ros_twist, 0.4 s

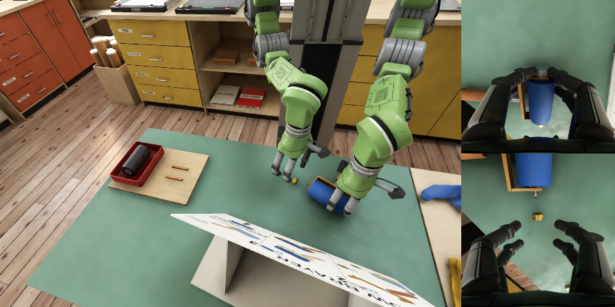R 432 -81 57, 0 0 -100, 86 -52 0, 53, tips 19 -35 146, 18 34 146, -18 35 146, -18 -35 147. L 510 66 34, 0 0 -100, 85 -53 0, 16, tips 19 22 146, 18 -9 146, -18 -40 146, -18 36 146. Base. Camera 884 -123 603, -65 -20 -73, -21 97 -8

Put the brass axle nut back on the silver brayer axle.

right_twist: {linear: {x: 0.000, y: 0.000, z: -0.021}, angular: {x: 0.00, y: 0.00, z: 0.00}}
right_gripper: {position: 0.044}
right_thumb: {thumb_x: 0.000, thumb_y: 0.004, thumb_z: 0.000}
right_index: {index_x: 0.000, index_y: -0.006, index_z: 0.000}
right_middle: {middle_x: 0.000, middle_y: -0.005, middle_z: 0.000}
right_ring: {ring_x: 0.000, ring_y: 0.006, ring_z: 0.000}
left_twist: {linear: {x: 0.000, y: 0.000, z: 0.000}, angular: {x: 0.00, y: 0.00, z: 0.00}}
left_gripper: {position: 0.000}
left_thumb: {thumb_x: 0.000, thumb_y: 0.003, thumb_z: 0.000}
left_index: {index_x: 0.000, index_y: -0.002, index_z: 0.003}
left_middle: {middle_x: 0.000, middle_y: -0.002, middle_z: 0.001}
left_ring: {ring_x: 0.000, ring_y: 0.004, ring_z: 0.001}
cmd_vel: {linear: {x: 0.000, y: 0.000}, angular: {z: 0.000}}
